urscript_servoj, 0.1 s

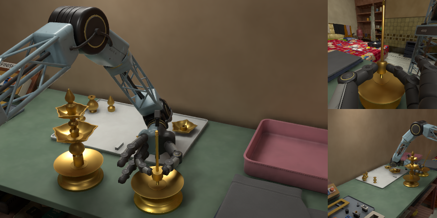R joints -21 70 -5 77 -34 110 -112, 625 15 91, -62 -78 -9, -78 62 0, 19, tips 0 -23 175, 30 95 176, 0 19 177, -30 97 176. Torso joints 488. Base. Camera 47 -746 780, 55 69 -46, 78 -63 -2
servoj([-0.3609, 1.2231, -0.0914, 1.3417, -0.5960, 1.9235, -1.9536])
rq_move(223)
set_thumb([0.000, -0.023, 0.175])
set_index([0.030, 0.095, 0.176])
set_middle([0.000, 0.019, 0.177])
set_ring([-0.030, 0.097, 0.176])
set_torso([0.488])
set_base([0.000, 0.000, 0.0000])

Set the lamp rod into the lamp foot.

servoj([-0.3841, 1.2468, -0.1261, 1.3257, -0.5891, 1.9444, -1.9713])
rq_move(248)
set_thumb([0.000, 0.003, 0.163])
set_index([0.030, 0.095, 0.177])
set_middle([0.000, -0.021, 0.154])
set_ring([-0.030, 0.098, 0.176])
